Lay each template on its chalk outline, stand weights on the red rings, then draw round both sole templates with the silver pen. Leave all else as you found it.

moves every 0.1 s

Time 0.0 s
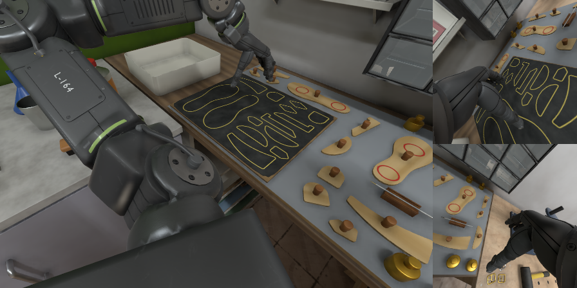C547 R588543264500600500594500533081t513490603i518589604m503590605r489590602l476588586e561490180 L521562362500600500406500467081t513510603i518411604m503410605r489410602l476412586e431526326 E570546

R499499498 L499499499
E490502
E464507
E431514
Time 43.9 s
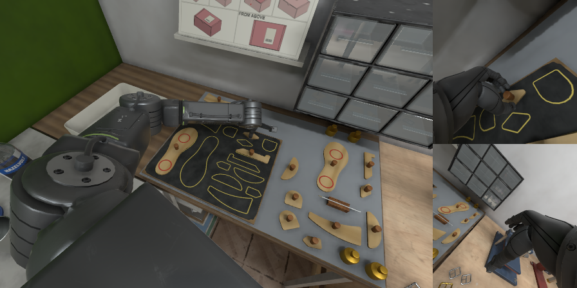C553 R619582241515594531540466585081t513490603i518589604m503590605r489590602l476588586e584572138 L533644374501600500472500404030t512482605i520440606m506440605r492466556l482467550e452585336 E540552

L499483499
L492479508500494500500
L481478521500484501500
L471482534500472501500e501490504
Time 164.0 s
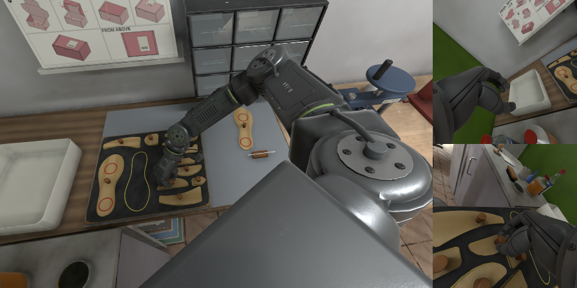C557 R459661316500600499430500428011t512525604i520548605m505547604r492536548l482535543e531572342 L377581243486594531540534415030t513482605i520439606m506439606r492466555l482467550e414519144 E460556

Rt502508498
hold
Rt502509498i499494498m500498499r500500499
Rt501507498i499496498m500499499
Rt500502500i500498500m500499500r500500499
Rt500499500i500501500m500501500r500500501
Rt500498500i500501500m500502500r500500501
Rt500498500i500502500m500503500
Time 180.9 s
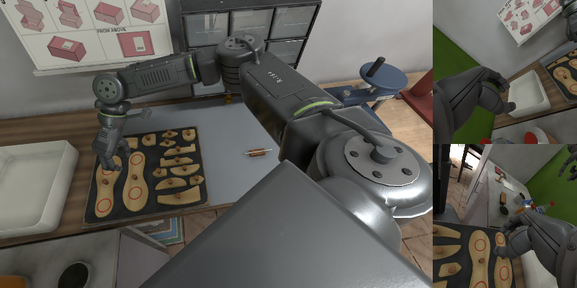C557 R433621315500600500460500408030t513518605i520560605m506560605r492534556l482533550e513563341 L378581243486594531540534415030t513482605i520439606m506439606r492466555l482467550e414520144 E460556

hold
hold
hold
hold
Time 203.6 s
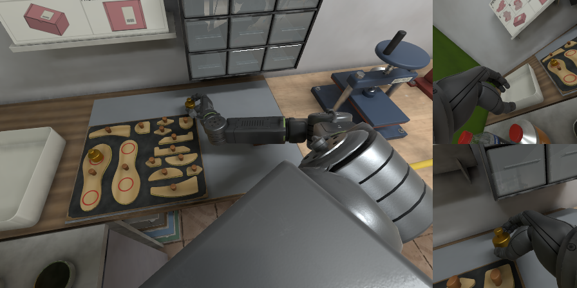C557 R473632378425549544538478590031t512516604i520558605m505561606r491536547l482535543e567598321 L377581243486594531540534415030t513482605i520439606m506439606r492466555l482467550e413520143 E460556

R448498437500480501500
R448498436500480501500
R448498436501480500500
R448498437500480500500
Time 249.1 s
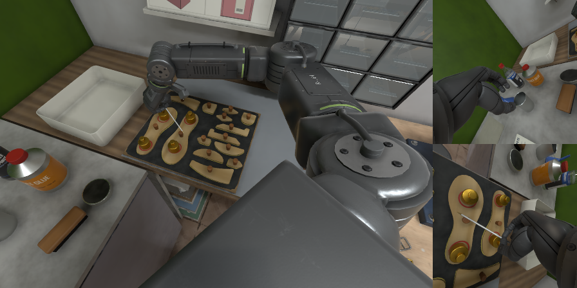C557 R455620363514584553421542454000t514533591i516544592m506537559r492534553l482533548e539568343 L378581243486594531540534415030t513482605i520439606m506439606r492466555l482467550e414520143 E460556

R491496448517459503500
R497498447516459505500
R503499446515458507500e519501498
R510500447514458509500e526499497
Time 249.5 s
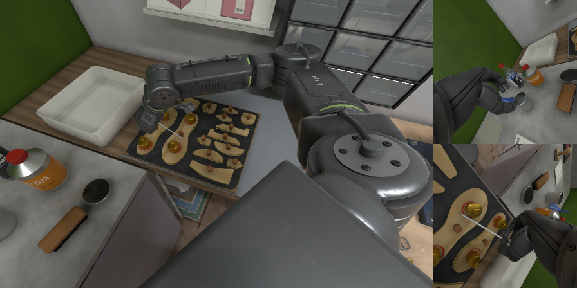C557 R451619345480571567448550431000t514533591i516544592m506537559r492534553l482533548e543569342 L378581243486594531540534415030t513482605i520439606m506439606r492466555l482467550e414520143 E460556

R515502448513458511500
R521505450511458512500
R524508454510460513500
R523514463507468511500
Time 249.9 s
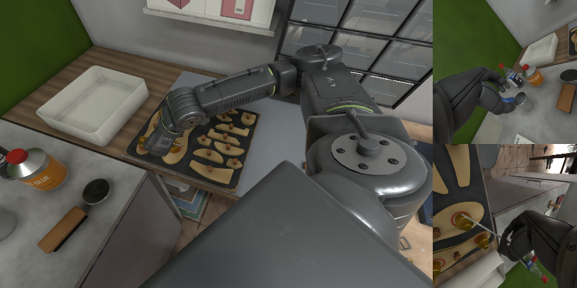C557 R455619328440556557478557421000t514533591i516544592m506537559r492534553l482533548e555569340 L378581243486594531540534415030t513482605i520439606m506439606r492466555l482467550e414520144 E460556

R517519473504478508500
R510516485501488505500
R505510493
hold
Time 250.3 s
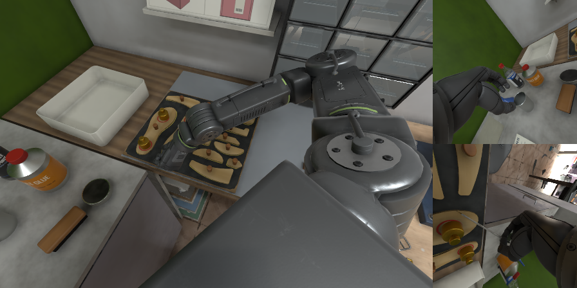C557 R459624321426549546489559420000t514533591i516544592m506537559r492534553l482533548e561570338 L377581243486594531540534415030t513482605i520439606m506439606r492466555l482467550e413520144 E460556

hold
hold
hold
hold
R499504498
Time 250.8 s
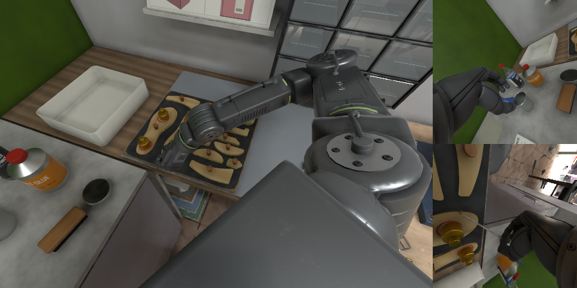C557 R459625321426549545490558419000t514533591i516544592m506537559r492534553l482533548e561570338 L377581243486594531540534415030t513482605i520439606m506439606r492466555l482467550e413520144 E460556

R497508495
R497510495499499502500
R497509496498498505500
R499505499497498509500
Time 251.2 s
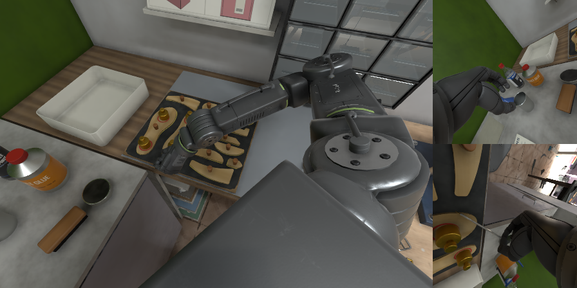C557 R458628319424548544489557419000t514533591i516544592m506537559r492534553l482533548e560572338 L377581243486594531540534415030t513482605i520439606m506439606r492466555l482467550e413520144 E460556

R499503500497497512500
R499501496498495516500
R496500490501493518500
R488499480504495514500
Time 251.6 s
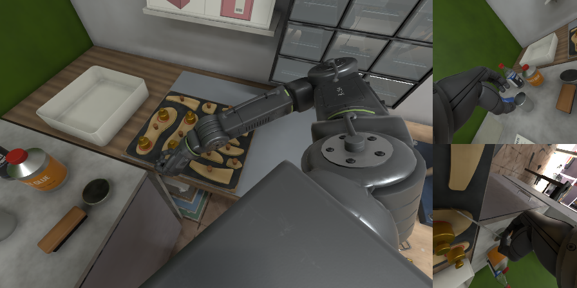C557 R456628318414534539484553417000t514533591i516544592m506537559r492534553l482533548e564574336 L377581243486594531540534415030t513482605i520439606m506439606r492466555l482467550e413520144 E460556

R480499475504501508500
R473499485500512499500
R469498501495522494500
R470498516491528491500
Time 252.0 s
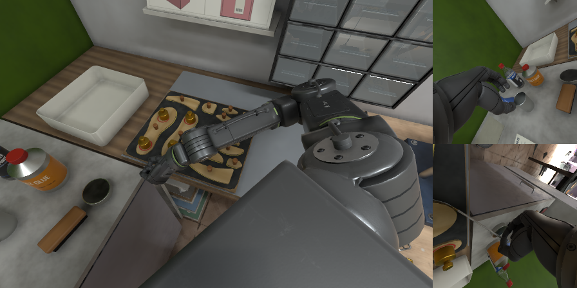C557 R447628315421535550473553420000t514533591i516544592m506537559r492534553l482533548e557585334 L377581243486594531540534415030t513482605i520439606m506439606r492466555l482467550e413520144 E460556

R474499522489530491500
R479499526488530492500
R483499527488529494500
R487499529488528496500
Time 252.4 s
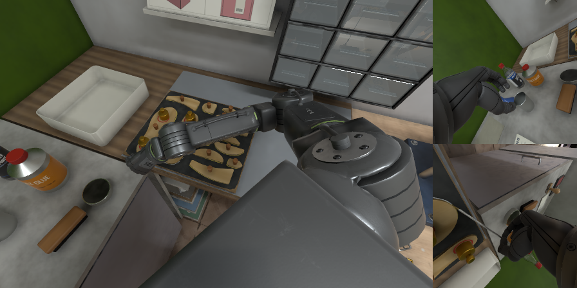C557 R440628324445549567451546426000t514533591i516544592m506537559r492534553l482533548e546592333 L378581243486594531540534415030t513482605i520439606m506439606r492466555l482467550e414520144 E460556

R490499530488528499500
R493499531488528501500
R496499532489528502500
R499499532489528503500
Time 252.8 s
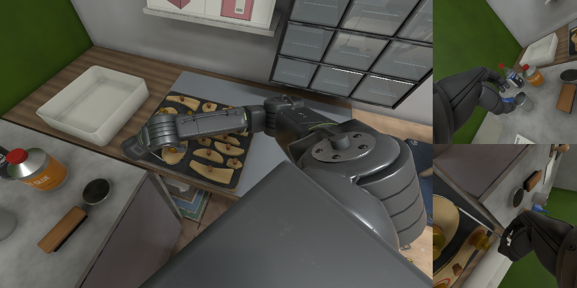C557 R439628335468559574428536440000t514533591i516544592m506537559r492534553l482533548e541595331 L378581243486594531540534415030t513482605i520439606m506439606r492466555l482467550e414520144 E460556

R503499533490527504500
R505499532491527506500
R508498531493526507500
R510498530494525508500
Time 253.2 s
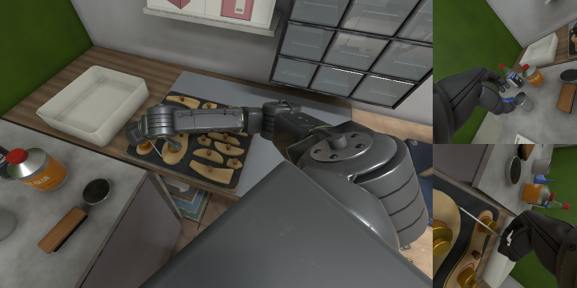C557 R441628346487566574411525462000t514533591i516544592m506537559r492534553l482533548e539597330 L378581243486594531540534415030t513482605i520439606m506439606r492466555l482467550e414520144 E460556

R513499529494524508500
R515499529495523508500
R516499529496522508500
R516498528498521508500
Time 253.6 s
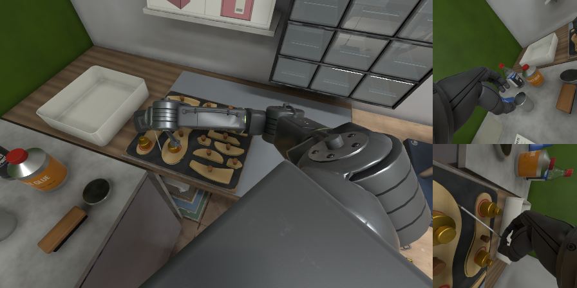C557 R445628356500570571402515486000t514533591i516544592m506537559r492534553l482533548e541599328 L378581243486594531540534415030t513482605i520439606m506439606r492466555l482467550e414520144 E460556

R517499527499520507500
R520499524499520508500
R524499522500521509500
R527499518501523510500
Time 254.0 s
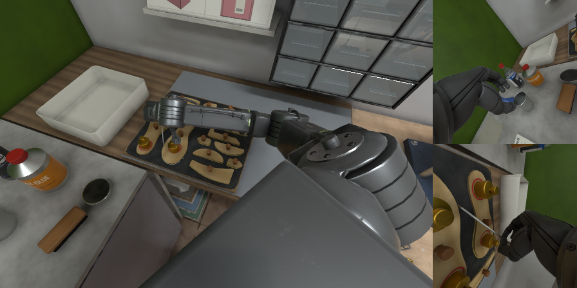C557 R452628364511571569401505510000t514533591i516544592m506537559r492534553l482533548e544601326 L378581243486594531540534415030t513482605i520439606m506439606r492466555l482467550e414520143 E460556

R529499516502523510500
R530498516502520509500
R528498519502515506500
R521499524501505501500
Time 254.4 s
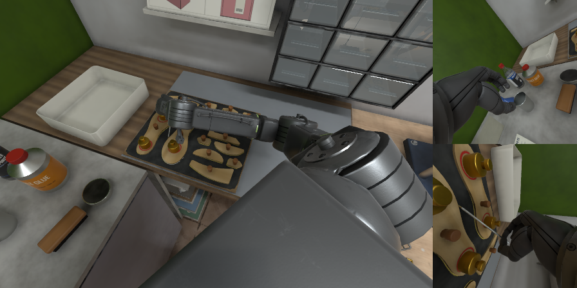C557 R462628370519572567405495532000t514533591i516544592m506537559r492534553l482533548e549603323 L377581243486594531540534415030t513482605i520439606m506439606r492466555l482467550e413520144 E460556

R513500529499494495500
R506499532499486492500
R502499533499483492500
R504499532499487496500
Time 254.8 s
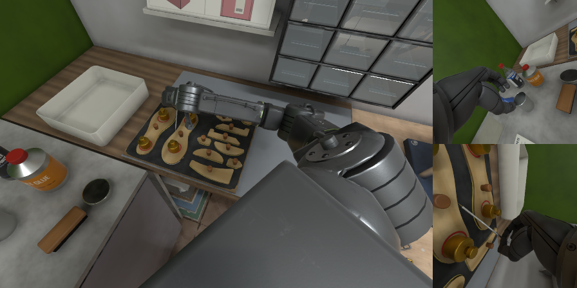C557 R464628380515571569402504518000t514533591i516544592m506537559r492534553l482533548e552598327 L377581243486594531540534415030t513482605i520439606m506439606r492466555l482467550e413520143 E460556

R509499531500493500500
R511499531
R512499531500501501500
R516500528500506502500
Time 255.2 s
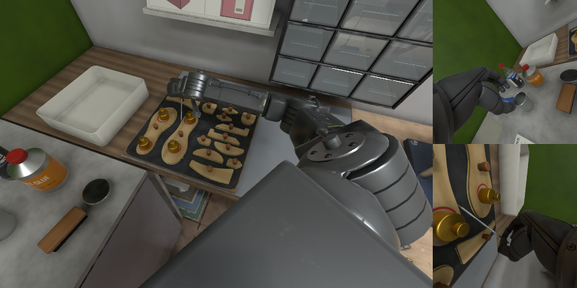C557 R467628391513571569401503515000t514533591i516544592m506537559r492534553l482533548e553594330 L377581243486594531540534415030t513482605i520439606m506439606r492466555l482467550e413520143 E460556

R521500524501511505500
R523500518501513505500
R521499514501511504500
R514499507
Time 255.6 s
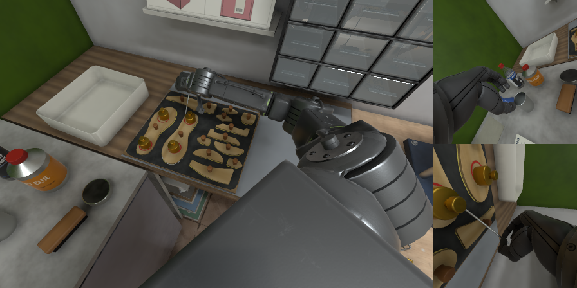C557 R474628397518572567404498528000t514533591i516544592m506537559r492534553l482533548e555594329 L378581243486594531540534415030t513482605i520439606m506439606r492466555l482467550e413520143 E460556

R507499503
hold
hold
hold
hold
